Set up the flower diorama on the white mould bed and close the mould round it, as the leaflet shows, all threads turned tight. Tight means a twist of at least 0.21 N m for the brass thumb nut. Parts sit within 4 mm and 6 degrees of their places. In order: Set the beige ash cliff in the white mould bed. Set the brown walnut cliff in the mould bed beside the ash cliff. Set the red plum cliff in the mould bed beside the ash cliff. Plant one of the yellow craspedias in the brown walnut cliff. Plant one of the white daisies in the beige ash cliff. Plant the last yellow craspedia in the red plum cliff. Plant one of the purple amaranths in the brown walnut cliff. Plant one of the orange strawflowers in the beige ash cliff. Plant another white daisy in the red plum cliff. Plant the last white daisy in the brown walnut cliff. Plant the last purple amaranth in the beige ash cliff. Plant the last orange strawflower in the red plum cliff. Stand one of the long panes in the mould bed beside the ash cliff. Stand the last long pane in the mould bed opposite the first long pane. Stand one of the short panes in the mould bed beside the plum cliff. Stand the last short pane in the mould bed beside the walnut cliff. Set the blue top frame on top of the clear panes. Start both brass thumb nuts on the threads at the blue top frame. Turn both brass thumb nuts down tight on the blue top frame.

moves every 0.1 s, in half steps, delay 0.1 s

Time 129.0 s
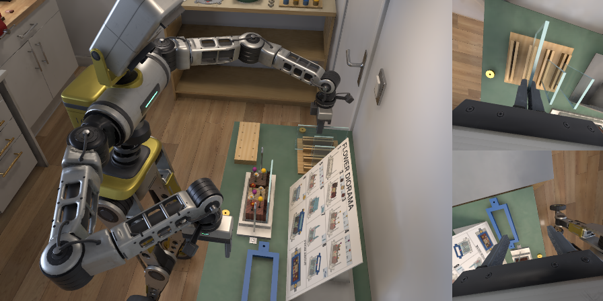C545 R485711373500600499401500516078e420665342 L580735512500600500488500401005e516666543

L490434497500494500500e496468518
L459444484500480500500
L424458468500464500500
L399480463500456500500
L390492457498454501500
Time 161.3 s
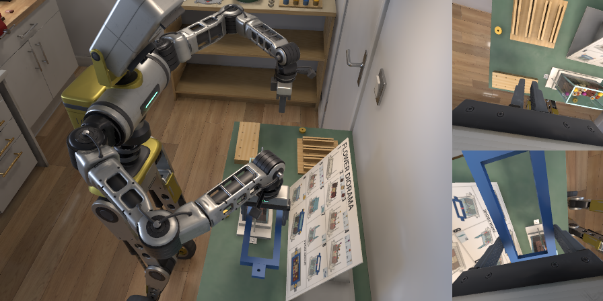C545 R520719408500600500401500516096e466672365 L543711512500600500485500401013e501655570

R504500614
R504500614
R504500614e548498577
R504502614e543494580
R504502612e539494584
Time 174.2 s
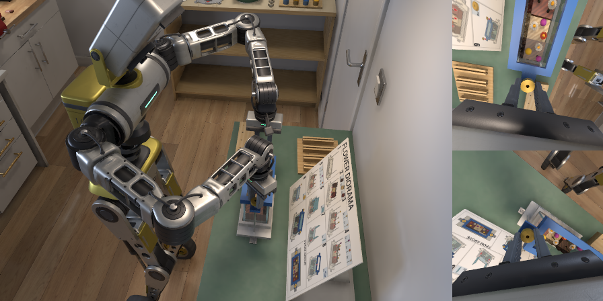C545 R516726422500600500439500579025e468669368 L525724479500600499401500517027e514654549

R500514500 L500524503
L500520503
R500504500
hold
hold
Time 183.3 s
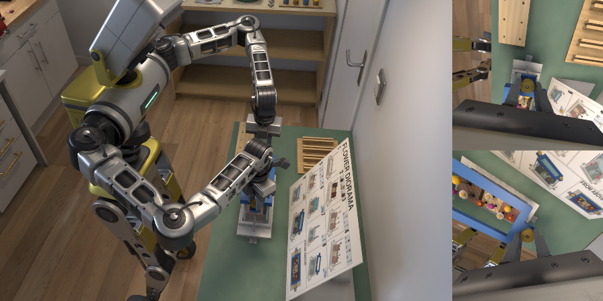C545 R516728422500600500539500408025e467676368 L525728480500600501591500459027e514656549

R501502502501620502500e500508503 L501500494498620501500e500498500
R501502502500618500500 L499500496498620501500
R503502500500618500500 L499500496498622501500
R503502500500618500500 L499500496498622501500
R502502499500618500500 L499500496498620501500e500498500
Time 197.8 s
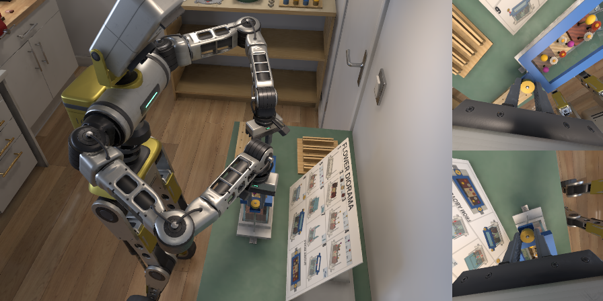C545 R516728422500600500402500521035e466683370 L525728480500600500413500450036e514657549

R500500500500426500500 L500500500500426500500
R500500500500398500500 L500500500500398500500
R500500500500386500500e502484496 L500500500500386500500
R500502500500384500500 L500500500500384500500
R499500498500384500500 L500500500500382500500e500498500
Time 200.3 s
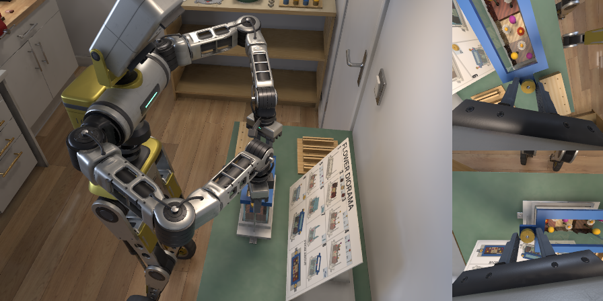C545 R516728422500600500470500595035e468669368 L525728480500600500413500550035e514656549

R499500498500446500479 L500500500500446500479
R500500500500474500500 L500500500500474500500
hold
hold
hold
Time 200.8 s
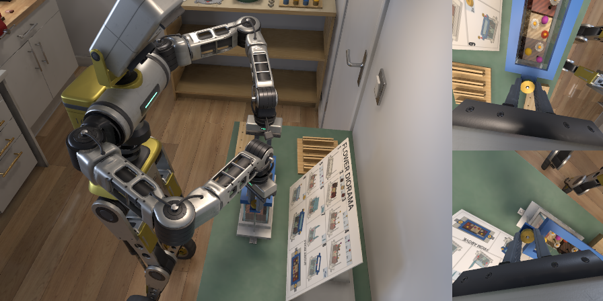C545 R516728422500600500439500579025e468669368 L525728480499600500401499517026e514656549

hold
R500500500500524500500 L502500499499524498500
R500500500500550500500 L502500499499550498500e500494497
R500500500500576500500 L502500499500576500500
R500500500500596500500 L502500499500596500500
R500500500500604500500 L502500499500606500500
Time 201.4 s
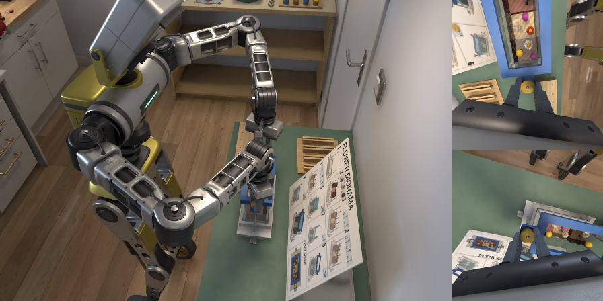C545 R516728422500600500488500599025e468671368 L525729480499600500423500564026e514656549

R500500500500606500500e501502502 L502500499499608498500
R500500500498606501500 L502500499497608500500
R500500500498606501500 L503500498498608501500e500496500
R500500500498608501500 L502500499500608500500
R500500500498608501500 L500500497499608498500
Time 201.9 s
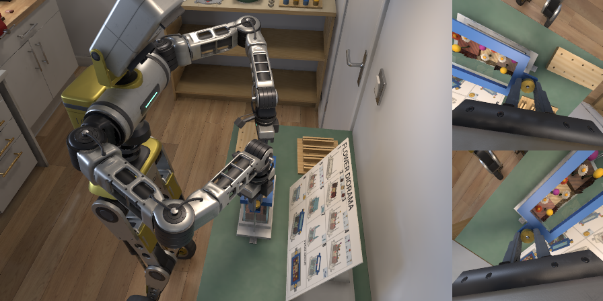C545 R516728422500600500577500564025e468672368 L525729480499600500513500599025e514656549

R500500500498606501500e502500503 L500500497497608500500
R500500500498606501500 L500500497497608500500
R500500500500606500500 L500500497497608500500e500496497
R500500500500604500500 L500500497498604501500
R501500502501586502500 L500500497498586501500
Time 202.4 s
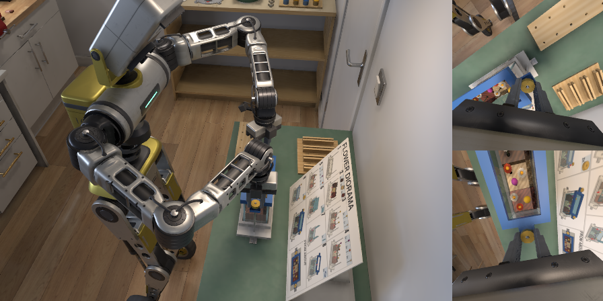C545 R516729422500600500596500470025e467674368 L525729480500600500590500543025e514656549

R501500502501566502500 L500500497498568501500
R501500502500556500500 L500500497498560501500
R500500500500556500500 L500500497498556501500
R500500500500556500500 L500500497498556501500
R500500500500556500500 L500500497498556501500
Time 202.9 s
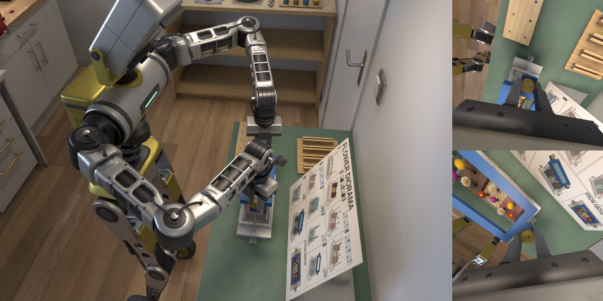C545 R516729422500600500564500423025e467676368 L525729480500600500599500487025e514657549

R501500502500556500500 L500500497498556501500
R501500502500552500500e503498500 L500500497498554501500e502494499
R501500502500540500500 L500500497498542501500
R500500500500526500500 L500500497498528501500
R500500500500520500500 L500500497498520501500
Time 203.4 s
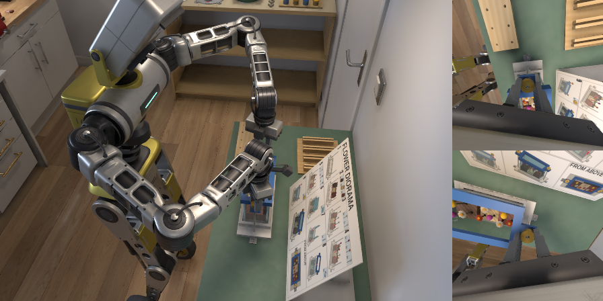C545 R516729422500600500529500404025e467676368 L525729480500600500586500449025e514656549

R500500500500518500500 L500500497500518500500
R501500502500518500500 L500500497500520500500
R501500502500522500500 L500500497500522500500
R501500502500536500500 L500500497498534501500
R500500500500546500500 L500500497498546501500
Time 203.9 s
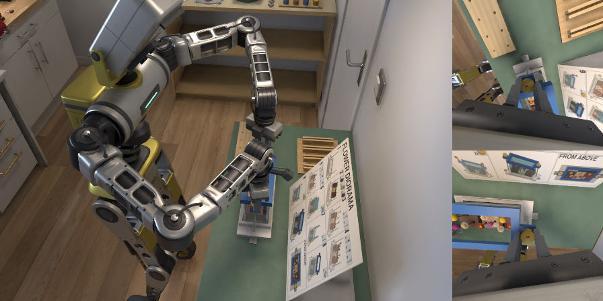C545 R516729422500600500507500400025e467677368 L525729480500600500573500432025e514656549

R500500500500540500500 L500500497500542500500
R500500500500528500500 L500500497500528500500
R500500500500498500500 L500500500500498500500
hold
hold
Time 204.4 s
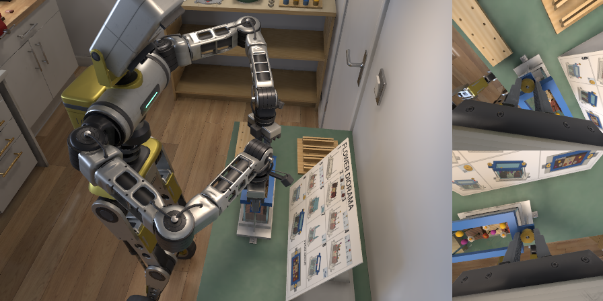C545 R516729422500600500492500400025e467678369 L525729480500600500561500421025e514657549

hold
hold
R500500500500512500500 L500500500500512500500
R500500500500526500500 L500500500500526500500
R500500500501542502500 L500500500500542500500
R500500500501552502500 L500500500500552500500
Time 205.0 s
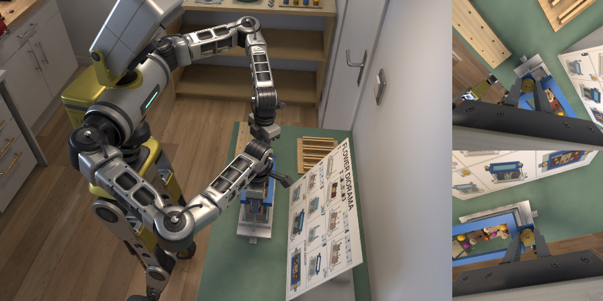C545 R516729422500600500476500403025e467678369 L525729480500600500548500412025e514657549

R500500500500550500500 L500500500500548500500
R500500500500538500500 L500500500500538500500
R500500500500522500500 L500500500500524500500
hold
hold
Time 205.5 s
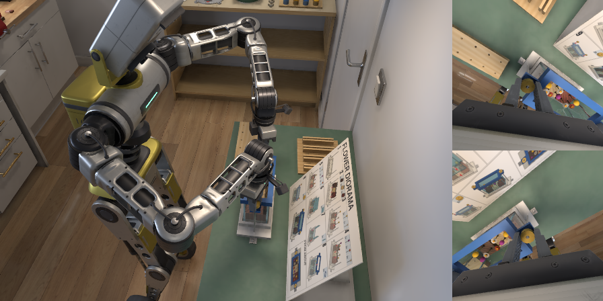C545 R516729422500600500450500413027e467680369 L525729480500600500522500403026e514657549

R500500500500502500518 L500500500500502500519
hold
hold
hold
R500496500 L500496500
R500480500 L500480500
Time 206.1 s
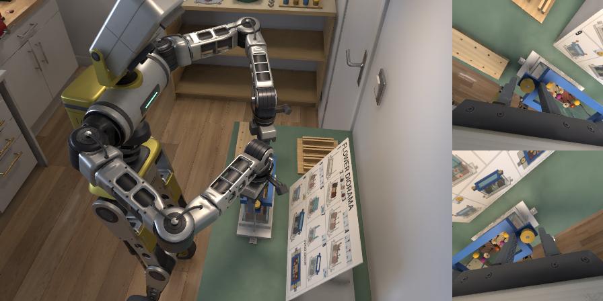C545 R516729422500600500450500414045e467679369 L525729480500600500521500402045e514657549

R499458498500500500509 L498458501500500500508
R485440494 L486440508e491470515
R466432489500498500522 L471432521500500500529e484466528
R437438478e469460458 L446436538e473470547
R415446470500500500517e452452443 L426446551500500500517e465476559
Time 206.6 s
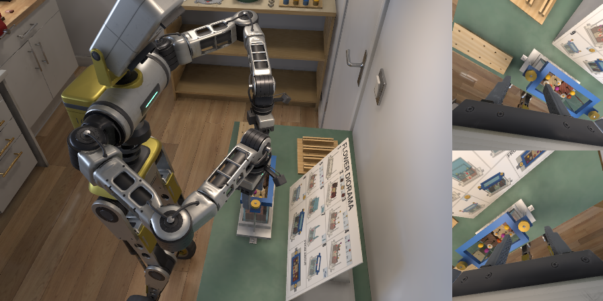C545 R511715420500600500450500413076e464672364 L520715483500600500521500402076e510650556

R411452471e445464447 L423454554
R419460475500500503507e452474459 L430460547501500502507
R441472480500500503500e462470471 L451470534
R464482487e474470480 L469482522
R482490494 L486492511
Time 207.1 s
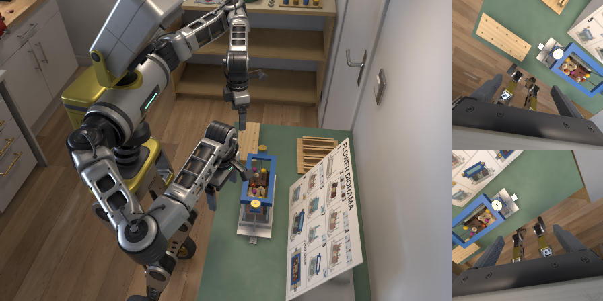C545 R491704413500600500450500413100e452663353 L503704495501600500521500402100e502646567

hold
hold
hold
hold
L500500500
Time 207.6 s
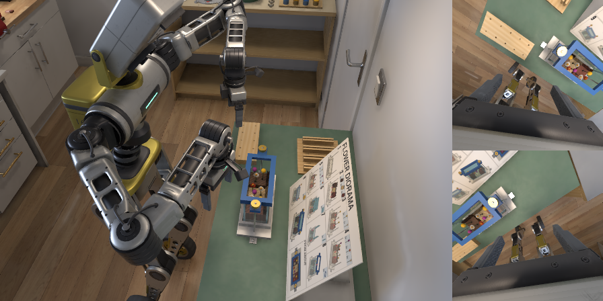C545 R489703413500600500450500413100e451662353 L502703496500600500521500402100e501647568

hold
hold
hold
hold
hold
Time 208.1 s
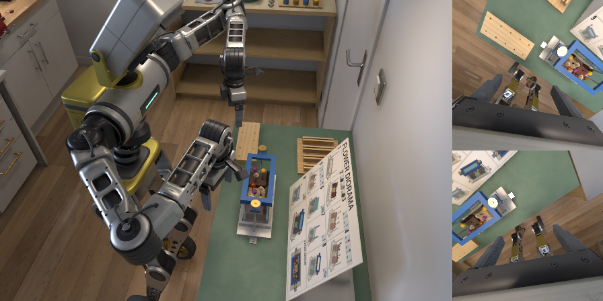C545 R489703413500600500450500413100e451662353 L502703496500600500521500402100e501647568

done
